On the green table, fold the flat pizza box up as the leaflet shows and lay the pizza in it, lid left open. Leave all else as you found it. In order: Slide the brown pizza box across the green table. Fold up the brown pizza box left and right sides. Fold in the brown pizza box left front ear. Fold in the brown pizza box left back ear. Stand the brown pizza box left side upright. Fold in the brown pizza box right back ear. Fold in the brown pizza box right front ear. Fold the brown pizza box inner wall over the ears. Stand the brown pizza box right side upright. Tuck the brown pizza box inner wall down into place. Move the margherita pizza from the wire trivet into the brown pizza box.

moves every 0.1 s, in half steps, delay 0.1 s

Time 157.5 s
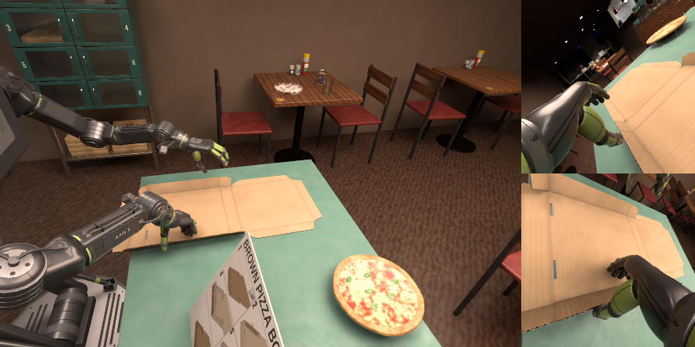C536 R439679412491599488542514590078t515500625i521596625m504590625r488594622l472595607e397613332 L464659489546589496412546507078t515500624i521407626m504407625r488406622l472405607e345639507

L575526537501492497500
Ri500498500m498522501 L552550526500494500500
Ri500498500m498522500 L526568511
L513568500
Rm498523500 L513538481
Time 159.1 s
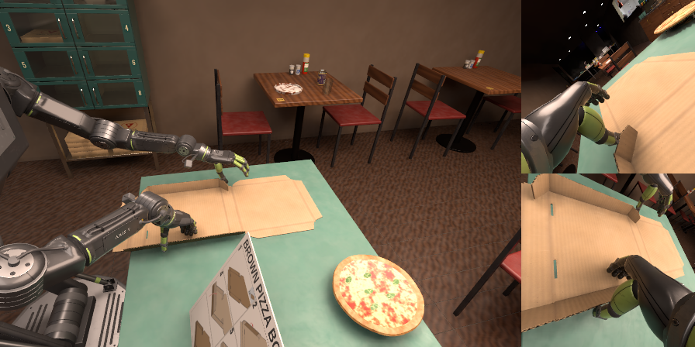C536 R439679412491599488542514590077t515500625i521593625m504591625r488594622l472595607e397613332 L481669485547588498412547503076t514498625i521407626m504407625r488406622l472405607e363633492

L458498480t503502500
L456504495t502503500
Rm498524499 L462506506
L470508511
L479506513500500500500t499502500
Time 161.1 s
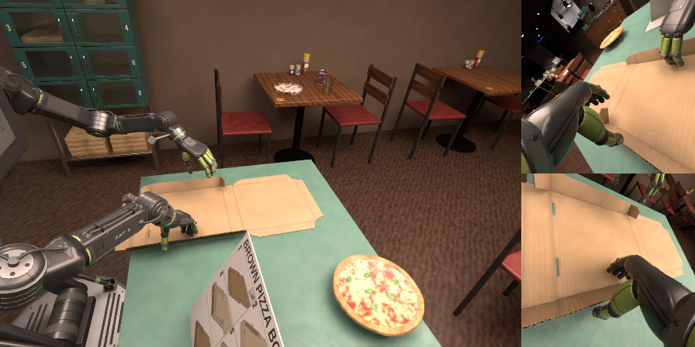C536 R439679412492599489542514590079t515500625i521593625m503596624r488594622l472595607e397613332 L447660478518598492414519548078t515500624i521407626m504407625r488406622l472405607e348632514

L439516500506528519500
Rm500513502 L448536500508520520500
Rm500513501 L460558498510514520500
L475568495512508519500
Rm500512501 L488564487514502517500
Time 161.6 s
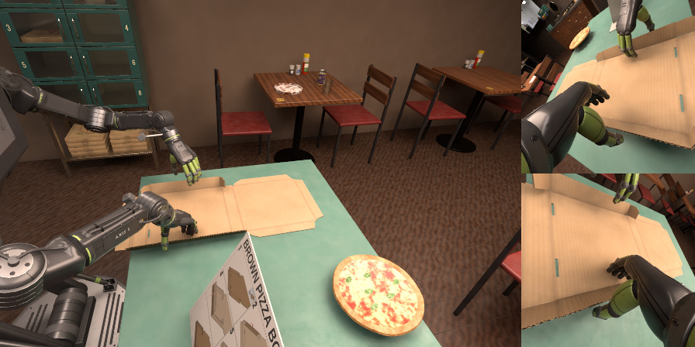C536 R439678412492599489543514589079t515500625i521593625m504595626r488594622l472595607e397613332 L432668478499600497425501566078t515500624i521407626m504407625r488406622l472405607e345630518

L499540475513500515500
L508520464512500513500
Rm500512501 L510512463509500510500
L509516468506500506500
Rm500511501 L505520475503500503500t502496501
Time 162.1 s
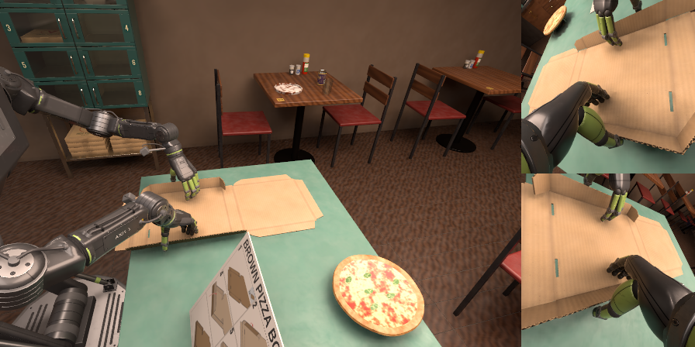C536 R439678412492599489543514589079t515500625i521593625m504595626r488594622l472595607e397613332 L431678472486599508426484566080t514503624i521407626m504407625r488406622l472405607e352631511

R492524494 L500528481m500497500
R492508494e507492508 L496530487t501495501i501494499
R494488495m501510501 Lt502493501i502491499m500495500
R497456499m502507500 Lt502491502i503489499m500495501
R500430500m501498499 Li503489499m500494501
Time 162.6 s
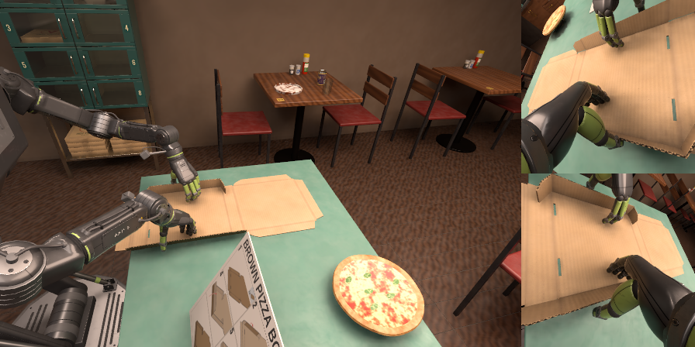C536 R438677412490599487542516589083t515500625i521593625m503603627r488594622l472595607e398611332 L432678469487599509426484565078t514504624i519413625m504409624r488406622l472405607e353631509

R499446498m500491499 Lt502490502i503487500
Rm500491499 Lt502489502i503486499m500493502
Rm500494499 Lt503489501
Rm500497500 Li502488498
Lt501496501i500499500m500500501r500506500l501505502
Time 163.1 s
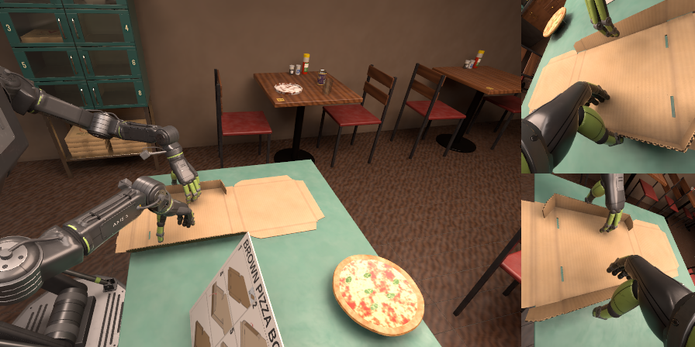C536 R438668411489598485542518589079t515500625i521593625m504595625r488594622l472595607e399607331 L432678469487599508426485566079t515500625i522406626m504407625r488406622l472405607e353631509

Lt501492501i498509501m500502501
R502498499 Li498511501
Lt501488501i499511501m500501501
Lt501489502
R500500500 L489526499505500509500t501491501i499507501m500499501
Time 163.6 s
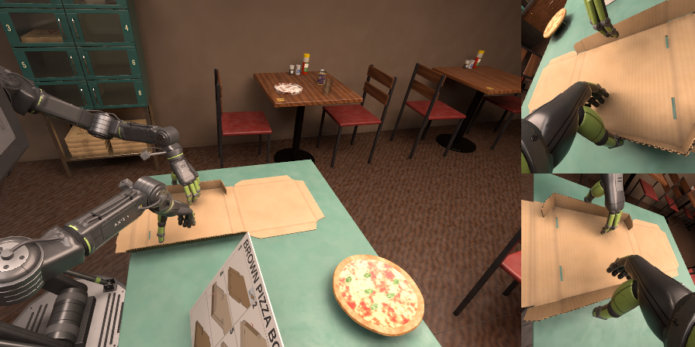C536 R438668411489598485542518589078t515500625i521593625m504593625r488594622l472595607e399607331 L433679468488599508426486566082t514503624i522403625m504410624r488412622l473410609e353632509

Lt502493501i499506501
Lt502494501i499505501
R520496504505504494500 Lt502496501m501498501
R555490508513514488500 Li500504501
R581486510517522482500 Lt502496501
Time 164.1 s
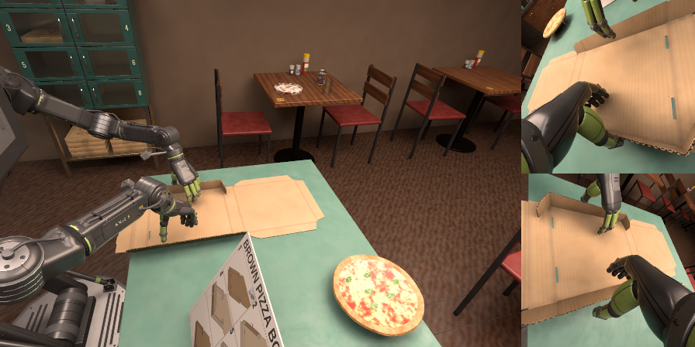C536 R442667412491599488544515588078t515500625i521593625m504593625r488594622l472595607e399608331 L433679468488599508426486566083t513504624i521403625m503410624r488412622l473410609e353631509

R587486510519524481500
R588486512521524479500e507502515 Lt501496501
R587486510521524479500e505506517
R587486510521524479500e505512522
R585488511521524479500
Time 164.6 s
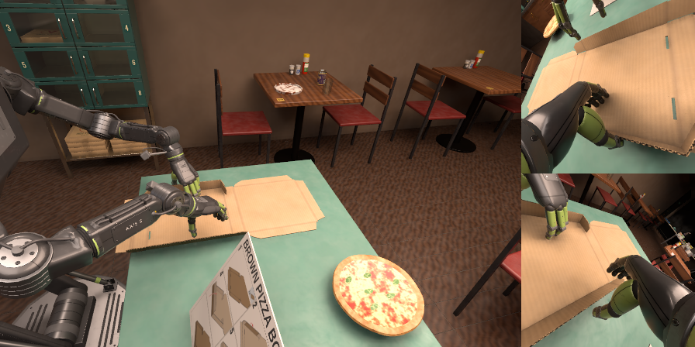C536 R466664416508600506563490577078t515500625i521593625m504593625r488594622l472595607e400609335 L433679468487599507426486566083t514505624i522403625m504410624r488412622l473410609e353632509

R585488509521524479500 Lt501495501
R583488510521524479500 Lt501494501
R582488508521526479500 Lm500498501
R582488508520526477500
R572506509517522480500
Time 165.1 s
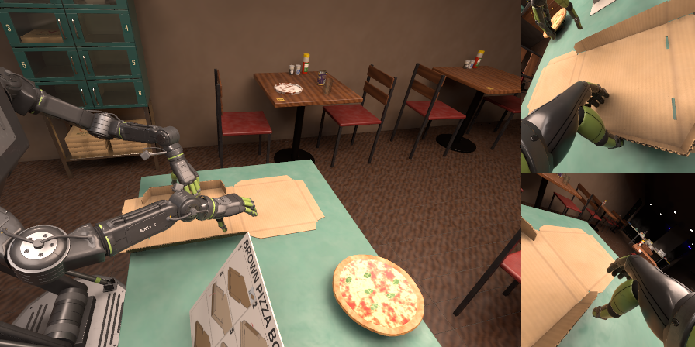C536 R489661419529594520575465557078t515500625i521593625m504593625r488594622l472595607e402614344 L433679468487599507426486566083t513504624i522403625m504410624r488412622l473410609e353632509

R555532508514516485500 Lt502496501
R533554506510512491500
R514570506
R505556515
R505514530
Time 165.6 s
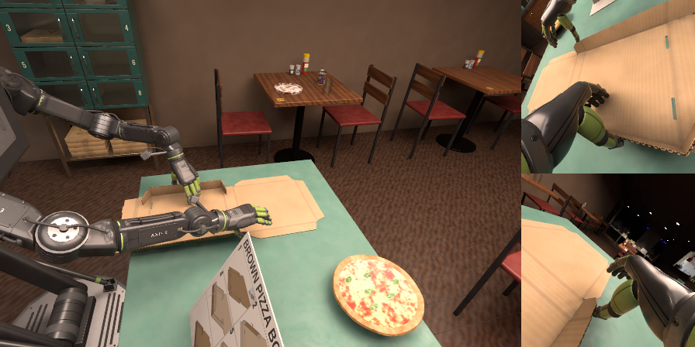C536 R500673421539589525577454545078t515500625i521593625m504593625r488594622l472595607e401619359 L433679468488599507426486566083t514505624i521403625m504410624r488412622l473410609e353632509

R499486544499500498500
R486480550t501501500
R474484544500500500500
R462486533
R455490518
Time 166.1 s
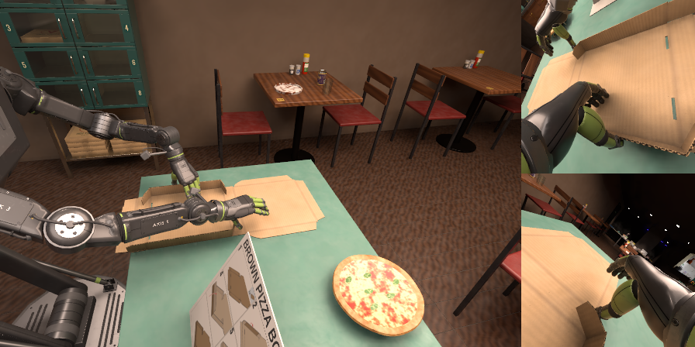C536 R497670432540588525576453545077t513501625i521593625m504593625r488594622l472595607e400621366 L433679468487599507426486566083t514505624i521403625m504410624r488412622l473410609e353632509

R454492500t503500500
R457496488
R462502480t501499499e479524460 Lt501495501
R472504477e484514463
R480506475
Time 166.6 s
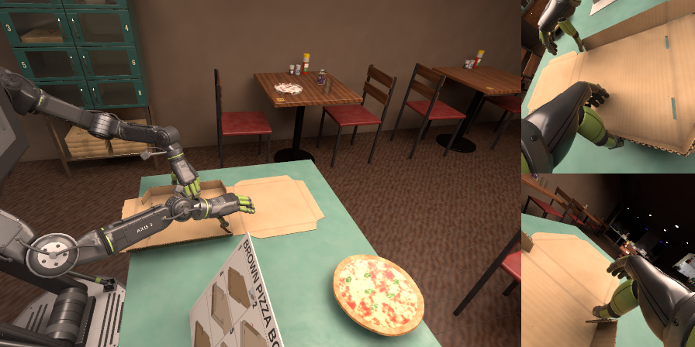C536 R486669430541588524576453545076t516501624i521593625m504593625r488594622l472595607e393632358 L433679468487599507426486566083t514505624i521403625m504410624r488412622l473410609e353632509

R491498486
R503486503t499499500
R507480510t499499500
R504490507
hold
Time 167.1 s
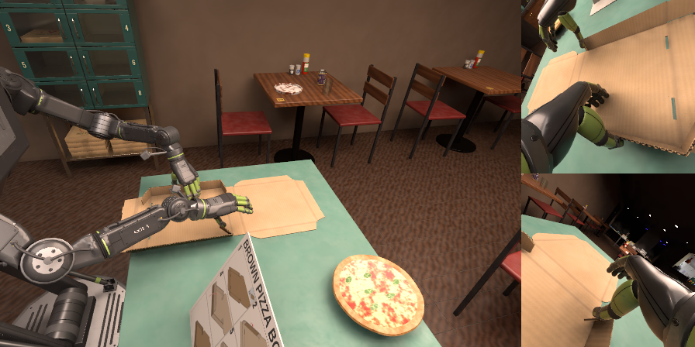C536 R485667429540588524576453545078t516500624i521593625m504593625r488594622l472595607e392632354 L433679468487599507426486566083t513505624i521403625m504410624r488412622l473410609e353632509

hold
Rt499500501
R506482506
R521452519
R502446512500498500500
R453470483500494500500
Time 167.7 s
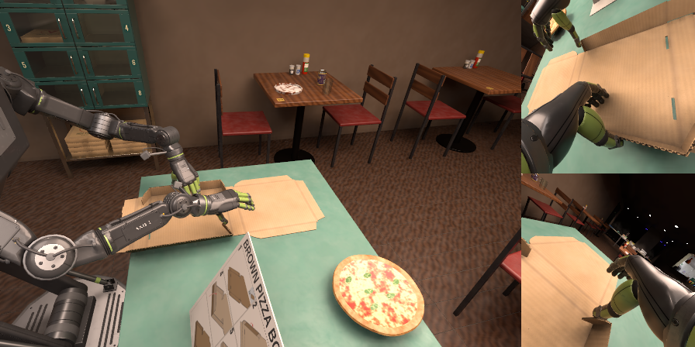C536 R487663431540588524576453545078t515500625i521593625m504593625r488594622l472595607e394629356 L433679468488599507426486566083t513505624i521403625m503410624r488412622l473410609e353632509

R415494457500492500500
R403500453500490500500
R402500453500488500500
R402502455500488500500e450506413
R402502455501490502500e448498416
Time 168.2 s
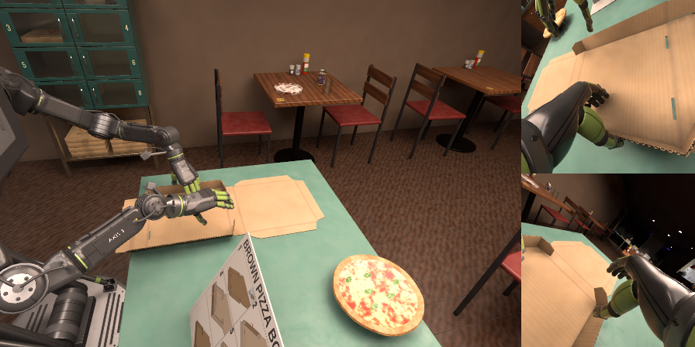C536 R467659423539588527572453551078t515500625i521593625m504593625r488594622l472595607e385634337 L433679468488599508426486566083t513505624i521403625m503410624r488412622l473410609e353632509

R402502455501490502500
R402500455500490500500
R402500455500488500500
R402500455501488502500
R404500455501490502500
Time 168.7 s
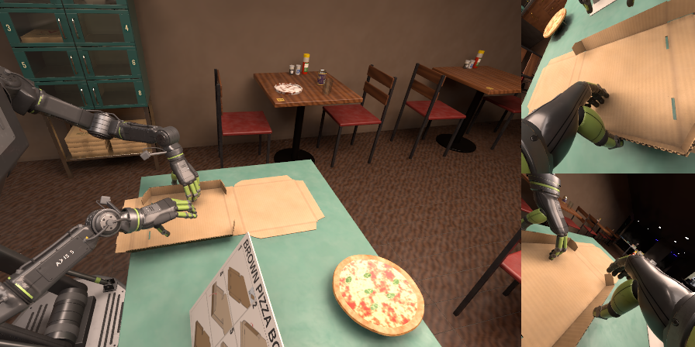C536 R441659411536588531567452557078t515500625i521593625m504593625r488594622l472595607e369633316 L433679468488599507426486566083t513505624i521403625m503410624r488412622l473410609e353632509

R415516462500490500500
R435540474500492500500
R462560487
R484570497
R489554512
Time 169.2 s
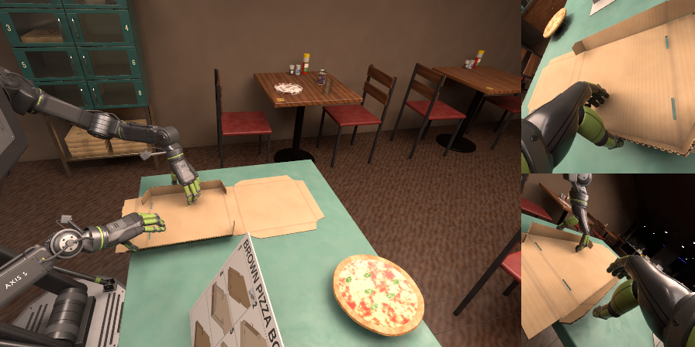C536 R422667402534588534563452561078t515500625i521593625m504593625r488594622l472595607e354630305 L433679468488599508426486566083t513505624i521403625m503410624r488412622l473410609e353632509

R482516529
R482486541
R490480549e520520529
R506482553e532520534
R524486549t502501500e537520539
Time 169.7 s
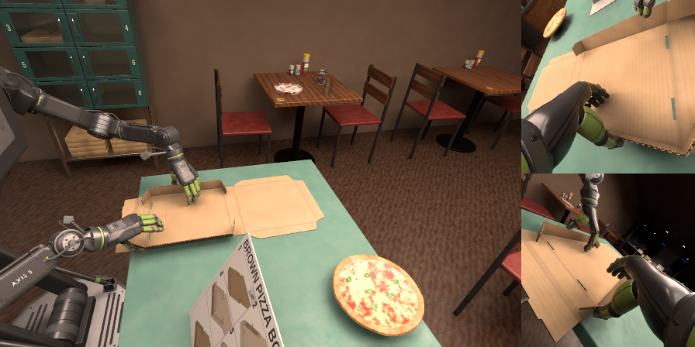C536 R418671410534588533563452562078t514499625i521593625m504593625r488594622l472595607e352638311 L433679468488599508426486566083t513505624i521403625m503410624r488412622l473410609e353632509

R537490537e539512536
R549494522e539502525
R547496508t501503500e534494515
R534496500t500503499e525492505
R510476497e513490496
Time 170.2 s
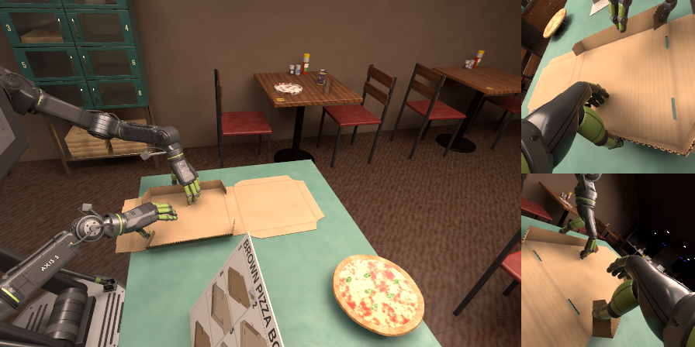C536 R427669418534588533563453562078t516499625i521593625m504593625r488594622l472595607e362640319 L433679468488599508426486566083t513505624i521403625m503410624r488412622l473410609e353632509

R482446502e507488489
R472440505e503490491
R484468501t499499501e501496496
hold
hold
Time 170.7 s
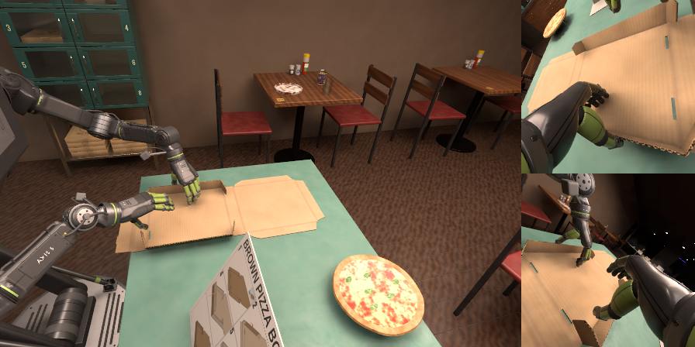C536 R425659418534588533563452561077t516501624i521593625m504593625r488594622l472595607e364637317 L433679468488599508426486566083t513504624i521403625m503410624r488412622l473410609e353632509

hold
hold
hold
R459502502501496497500t500511500i500487500m500488500r500489500l500489502
R417506503505494496500
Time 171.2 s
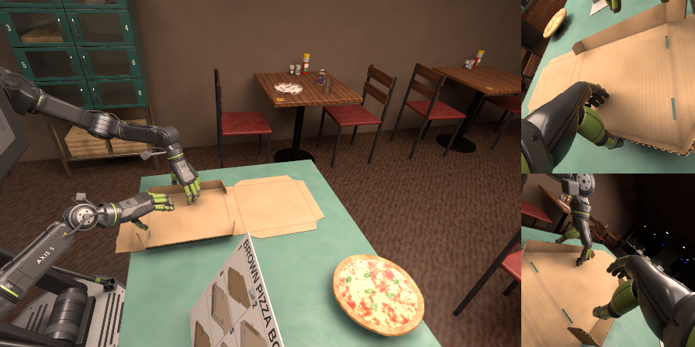C536 R425659418534588533563452562077t515500625i521593625m504593625r488594622l472595607e364637317 L433679468488599508426486566083t513505624i521403625m503410624r488412622l473410609e353632509

R398510503506494494500t500510500i500487500m500488500r500489500l500488501
R403510503508494493500t500509500i500493501m500488500r500488500l500489500
R404516507508492493500t500510500i500495500m500495500r500495500l500495500
R409526510510492491500i500495500m500495500r500495500l500496500
R423544516515490487500t500505499i500494499m500497499r500497500
